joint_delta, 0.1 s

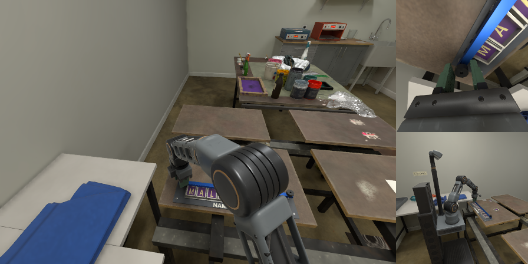R joints -39 32 92 0 55 -91, 445 312 44, 0 0 -100, -77 -64 0, 35. Torso joints 386. Base. Head 9 37. Camera 26 179 628, 78 12 -61, 15 -99 0

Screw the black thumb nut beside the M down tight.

R500500500500500220500 B500500500 E499500
